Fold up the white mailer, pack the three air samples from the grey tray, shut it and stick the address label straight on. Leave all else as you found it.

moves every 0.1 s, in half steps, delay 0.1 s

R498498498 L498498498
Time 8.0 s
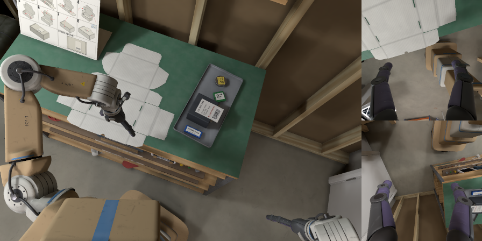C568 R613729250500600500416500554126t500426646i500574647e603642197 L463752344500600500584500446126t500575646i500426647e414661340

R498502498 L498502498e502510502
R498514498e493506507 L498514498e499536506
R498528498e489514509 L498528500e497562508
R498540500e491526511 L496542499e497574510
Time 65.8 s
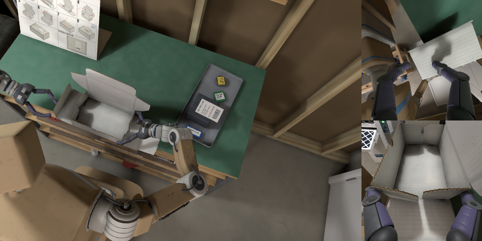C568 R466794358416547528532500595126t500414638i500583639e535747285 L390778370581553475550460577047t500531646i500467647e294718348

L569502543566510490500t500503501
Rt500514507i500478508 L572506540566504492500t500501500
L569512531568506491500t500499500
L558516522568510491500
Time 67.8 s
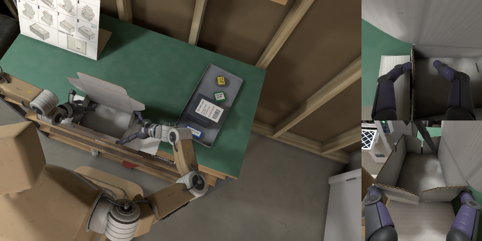C568 R466794358416547528532500595126t500415639i500582640e534747285 L422793382536574556592479468045t500533646i500472644e354721370

Li500483504
Li500482504
L496508498495500493500i500481504
L490496501487500476500i500481504
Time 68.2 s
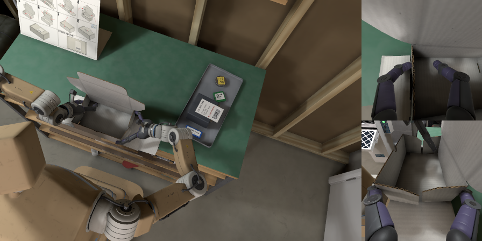C568 R466794358416547528532500595126t500415639i500582640e534747285 L422793382535574557593480468046t500533646i500470645e355721370

L479484503479500461500i500481504
L469476506472502450500
L462468509469506444500i500490501
L460460515467512443500i500497500
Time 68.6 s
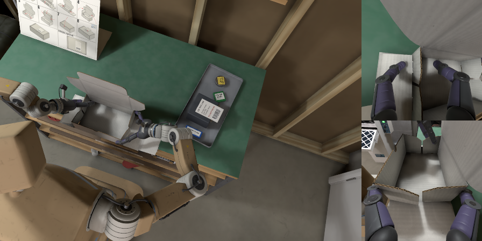C568 R466794358416547528532500595126t500415639i500582640e535747285 L418790383555570545583452474062t500533646i500454649e331723368

L457458519463516447500i500502499
L448462515458518454500i500506499
L436466510447512461500i500508498
L432474495429498475500i500508498
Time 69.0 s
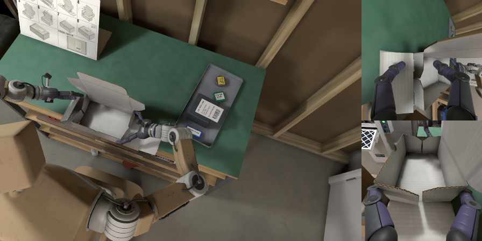C568 R466794358416547528532500595126t500415639i500582640e535747285 L409782386581556520559420485060t500533646i500457648e304723356

L428484481417488489500i500508499
L417496469417484499500i500506499
L408506462419482504500
L413518456420480508500
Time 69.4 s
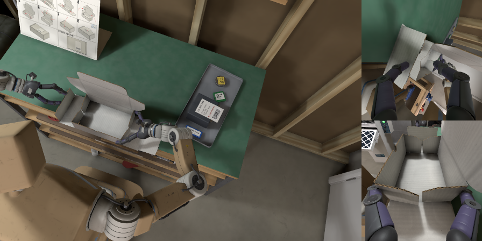C568 R466794358416547528532500595126t500415639i500582640e535747285 L392780381584554496551423537051t500533646i500465647e295719349

L428530448420476512500i500501500
L454546438417472515500
L478556433419470518500e502514498
L492556436427470519500e507518505
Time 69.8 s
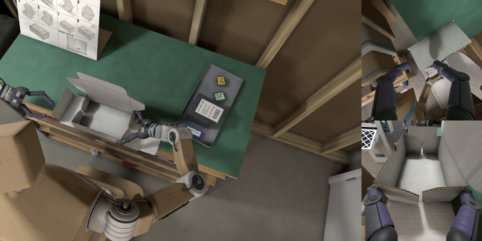C568 R466794358416547528532500595126t500415639i500582640e535747285 L380788369582554480544463582050t500533646i500467646e290719344

L495546447441476517500
L496524469468488510500
L500506488490496503500
hold
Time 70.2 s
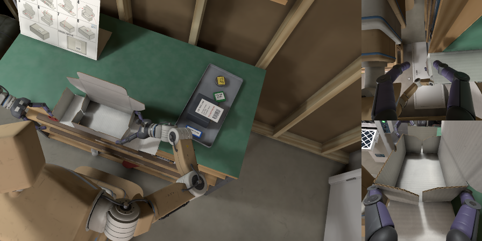C568 R466794358416547528532500595126t500415639i500582640e535747285 L378796360580553473533497594050t500533646i500467646e291723344

L500496498
L502504498500498502500
L509526493499486504500
L518546488497478506500
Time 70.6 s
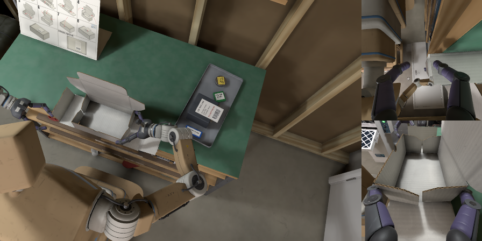C568 R466794358416547528532500595126t500415639i500582640e535747285 L379798360581553475531498595050t500533646i500467646e291723344

L526552487497478506500
L532546486499482504500
L538522485
L536498485
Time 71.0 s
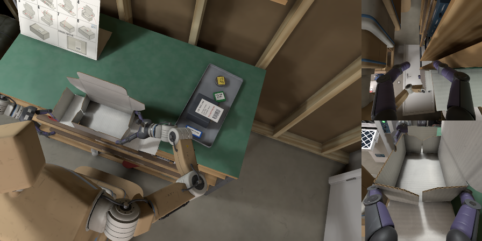C568 R466794358416547528532500595126t500415639i500582640e535747285 L384807358582556484519500598050t500533646i500467646e293729344

L526472489
L515456494
L515450494
L521452491
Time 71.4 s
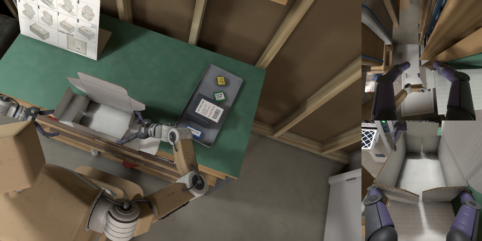C568 R466794358416547528532500595126t500415639i500582640e535747285 L389803357582556486517500598050t500533646i500467646e293728344

L530456490
L536464487
L542472485t500501499
L543480483
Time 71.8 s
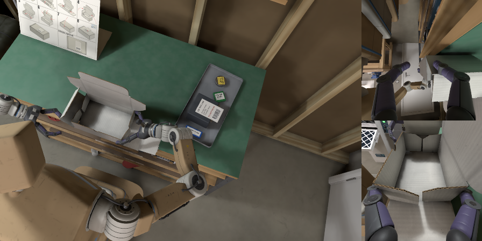C568 R466794358416547528532500595126t500415639i500582640e535747285 L396794355582556486517500599050t500533646i500467646e293726345

L541486483e525504523
L534490486
L521494491t500500501
L513496494
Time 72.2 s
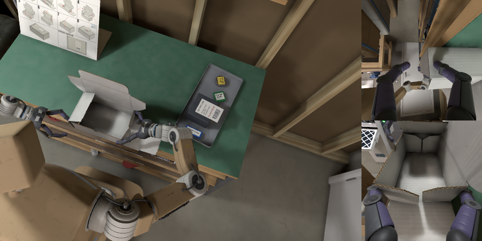C568 R466794358416547528531500595126t500415639i500582640e535747285 L402792352582556486517500599050t500533645i500467646e297727348

hold
Rt500513505i500476508
hold
L500500498t500502501
L479506505
L452514514t500502501
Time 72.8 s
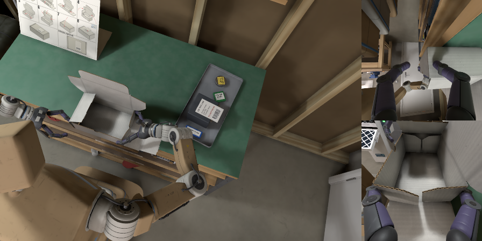C568 R466794358416547528531500595126t500415638i500581640e535747285 L402792352582556486517500599049t500533646i500467646e297727348

L428518523t500500501
L423512534508504499500t500499500
L431490550531516494500
L445468563554530489500
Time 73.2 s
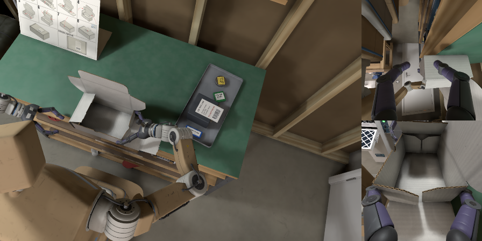C568 R466794358416547528532500595126t500415638i500581640e535747285 L389796358582556486518498598051t500534647i500467646e291724343

Rt500514507i500478508 L467456570570538487500
L486454577582540488500
L512462580586538493500
L532472579583532497500
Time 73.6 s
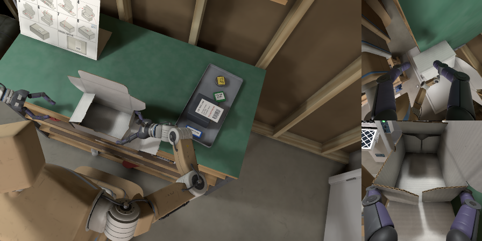C568 R466794358416547528532500595126t500414638i500581640e535747285 L381788373584554492539450577050t500533647i500467646e289720341

L537476573579528498500
L531482558563522498500e523498525
L516490530534512498500
hold
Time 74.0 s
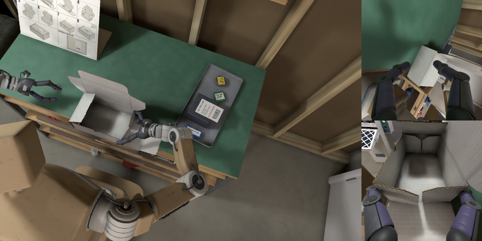C568 R466794358416547528532500595126t500415638i500581640e535747285 L388783389584553504550419529050t500533647i500467646e294720347

L500496498
hold
L509498493
L539498483
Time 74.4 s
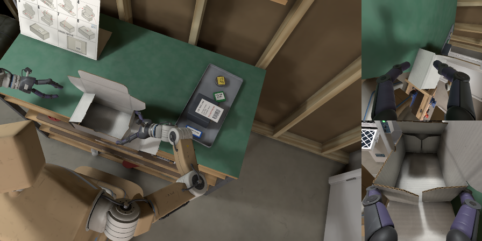C568 R466794358416547528532500595126t500415638i500581640e535747285 L388783391585553505550417524050t500533647i500467646e294720348

L566496474500498500500
L579496470
L577494470504500501500
L567496478514504498500
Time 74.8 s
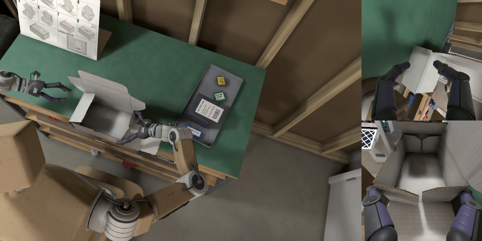C568 R466794358416547528532500595126t500415638i500581640e535747285 L400783386585553506550417525050t500533647i500467646e299722352

L556498487525510495500
L539504497537516493500
L528508504545516494500e521516511
L526508499546506506500
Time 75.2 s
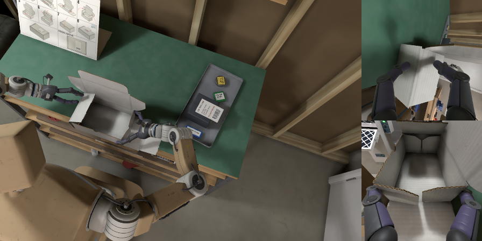C568 R466794358416547528532500595126t500415638i500581640e535747285 L413783384587549509549413506050t500533646i500467646e305726356

L529508496542496518500
L526512489537486529500
L520514486534480535500
L518516486531482538500i500503500
